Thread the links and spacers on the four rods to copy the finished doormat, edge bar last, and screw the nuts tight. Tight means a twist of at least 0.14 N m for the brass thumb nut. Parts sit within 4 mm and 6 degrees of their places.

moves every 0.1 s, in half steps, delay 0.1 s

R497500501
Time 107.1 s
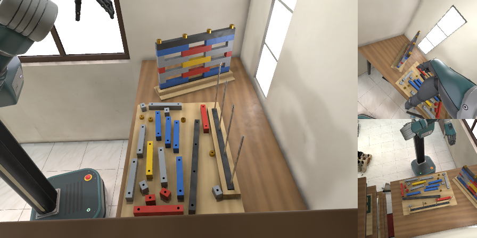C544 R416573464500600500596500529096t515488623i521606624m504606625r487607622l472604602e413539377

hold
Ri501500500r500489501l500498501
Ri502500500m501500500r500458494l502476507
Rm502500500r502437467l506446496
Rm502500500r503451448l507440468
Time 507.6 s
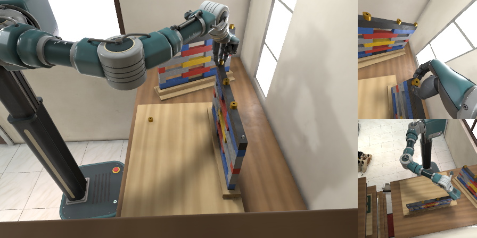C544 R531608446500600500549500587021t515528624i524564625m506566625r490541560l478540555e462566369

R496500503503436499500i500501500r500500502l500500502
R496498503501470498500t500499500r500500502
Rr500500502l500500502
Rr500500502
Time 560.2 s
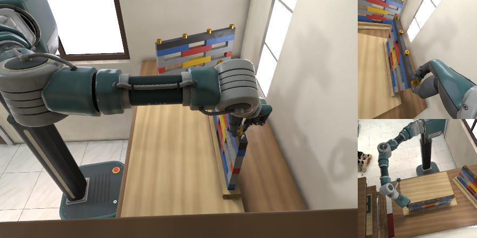C544 R534602350500600501564499577013t515530624i525558626m506559625r490543556l478542551e440553332

R513510501
R502502501t501512497i498491497m500496498
R496498503499500497500
hold
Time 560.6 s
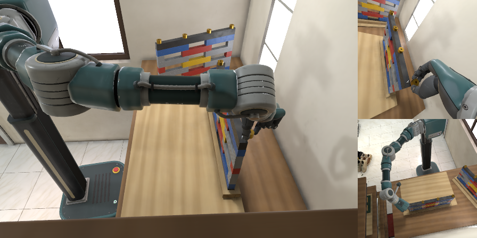C544 R538604350500600501564499577014t515530624i525558626m506559625r490543556l478542551e442554334

hold
hold
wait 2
R494496503
hold
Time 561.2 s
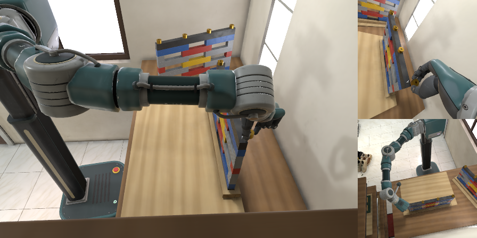C544 R538604350501600501564499577014t515530624i525558626m506559625r490543556l478542551e442554334

hold
hold
R488502509504500502500
R478504515510500503500
R480504512
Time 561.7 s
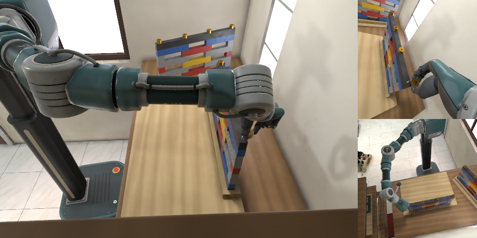C544 R536605351500600503564498577014t515530624i525558626m506559625r490543556l478542551e441555332

R487502507t502514496
R494502506
R497502505
R496502503
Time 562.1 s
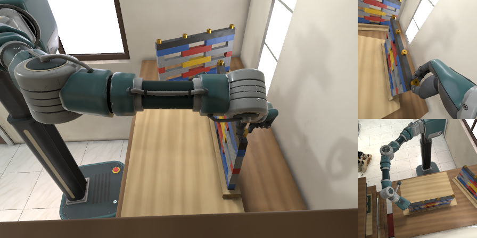C544 R535606352499600505564496577014t515530624i525558626m506559625r490543556l478542551e440555331

hold
R496502503
R496502503e508500507
R496504503e508498507
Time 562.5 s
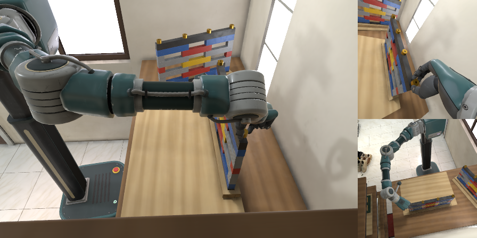C544 R535607353499600505564496577014t515530624i525558626m506559625r490543556l478542551e440555332

R496504503
hold
hold
hold
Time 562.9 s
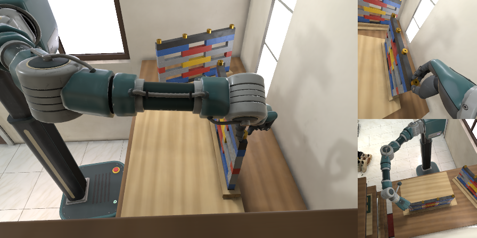C544 R535608353499600505564496577014t515530624i525558626m506560625r490543556l478542551e440555332

R496500503
R496504503
hold
hold
Rt503513496
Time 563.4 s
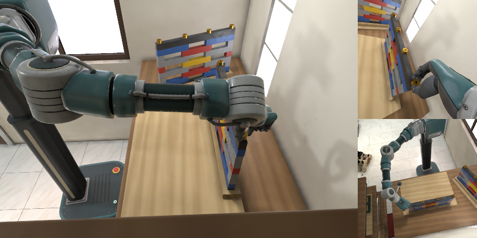C544 R535608352499600505564496577014t515530624i525558626m506560625r490543556l478542551e440555332

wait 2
R494498503494500499500
R494498503490506497500t502510498i498493498m500497499
R494498503492534498500t501503499i499498499m500499499
R495500502496564498500t500501500i500499500m500499500
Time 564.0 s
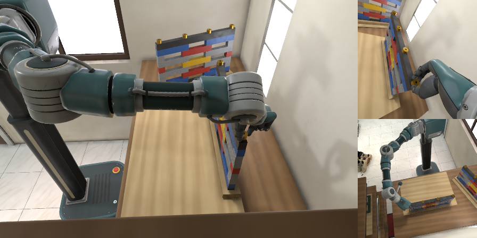C544 R535608353501600501567499574014t515530624i525558626m506560625r490543556l478542551e437554329

R495500502498578499500t500501500i500499500m500499500e466472474
R496500503501578498500i500499500
R496500503501576498500
R496500503500576500500e497486501
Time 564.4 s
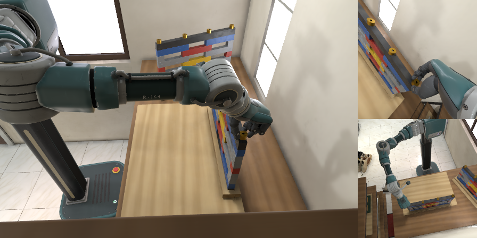C544 R534608353501600500595499530016t514529625i525558626m506561626r490543556l478542551e431548325

R496498503500576500500e507506504
R497498501498578499500t501502499m500497498e518518510
R497498501498588499500m500496498
R498498504498600499500
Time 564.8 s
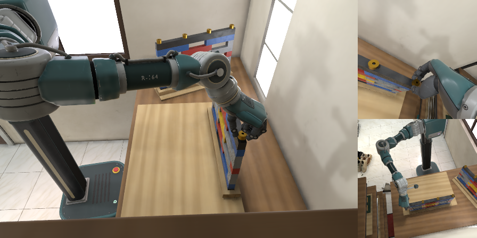C544 R534609353501600500597499476016t515529624i525558626m506561625r490543556l478542551e434549327

R500496504498608499500t501502500m500496499
R500496504498610499500
R498498504498610499500i499498499
R498498504500610500500t501503499m500495498e569504598
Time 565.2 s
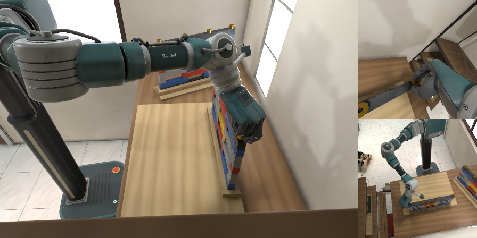C544 R535609352501600499554499416016t515529624i525558626m506561626r490543556l478542551e447547341

R497498505500604500500
R497498505500596500500t502504500
R497498505500584500500t502499500i500503500m499499498e549530605
R494496506500552500500t501497500i500505499m499501498
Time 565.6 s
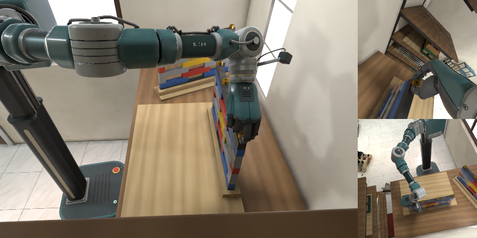C544 R535609352500600499486499401015t515529625i525558626m506561625r490543556l478542551e458551360

R496496507500514500500t501496499i500505499m499502498
R494498503502468501500t499497500i499503499m500501499
R495496502502434501500t499500500
R495496502502414501500t499502500m500501500e453472415
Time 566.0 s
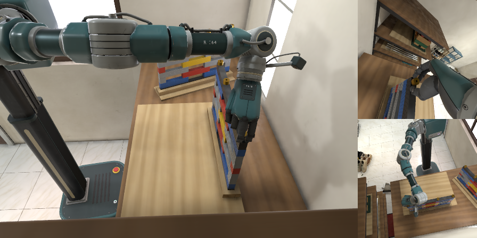C544 R535609353499600499486499401024t516525624i524565625m505564624r490543556l478542551e456549356

R496498503502402501500i500499501m500501501
R496500503500392500500i501499501
R496500503502390501500e433502410
R496498503503390499500
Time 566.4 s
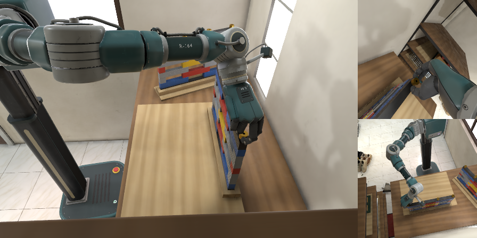C544 R534609353500600498555499416022t515527624i525564626m505565625r490543556l478542551e443546337

R496498503503390499500i500499500
R496498500501396498500e448520446
R498498499501406498500
R499496502503414499500m501500500
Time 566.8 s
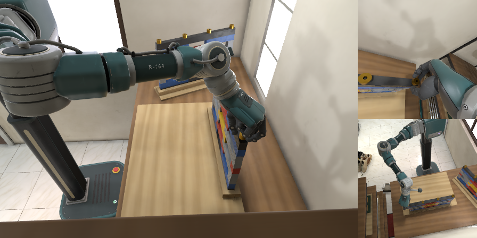C544 R534609353500600499597499476022t515528624i525564626m505565625r490543556l478542551e432549326

R497498501502420501500
R498498499502422501500
R498498499501422498500
R497498501501418498500e525542516
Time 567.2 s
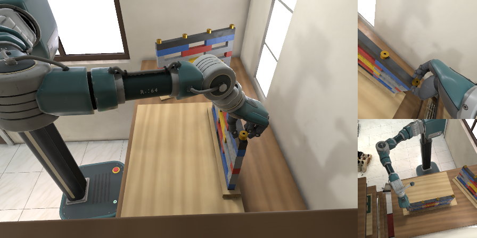C544 R534608353500600500594500533022t515528624i525563626m506565625r490543556l478542551e432554325

R497498501500414500500i499504499r500499502l500500502e543554533
R496500503502430501500t500504500i499497499m500496500r500497510l501497509
hold
Rt500504500m500496500
